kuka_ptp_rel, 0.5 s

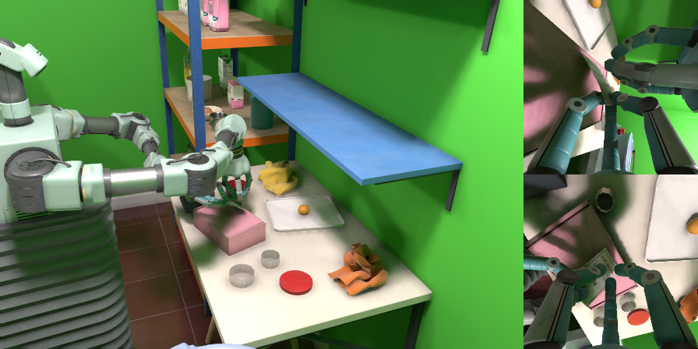R joints 86 11 -83 70 -136 109 -111, 610 -33 132, 12 3 -99, 69 -73 6, 15, tips 0 -16 147, 13 7 147, -13 7 146. L joints 73 29 -102 118 10 -60 -54, 552 -45 126, 73 -60 -33, 48 10 87, 0, tips 0 9 146, 6 -3 146, -6 -3 146. Torso joints 366. Base. Camera 133 -1230 846, 38 81 -44, 91 -42 1

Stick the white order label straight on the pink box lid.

R: PTP_REL {A1 -3.52, A2 1.15, A3 -0.37, A4 2.90, A5 -1.88, A6 -3.30, A7 3.40}
R: GRIP(14.8)
L: PTP_REL {A1 -4.02, A2 0.11, A3 0.39, A4 -0.40, A5 -2.90, A6 0.18, A7 1.69}
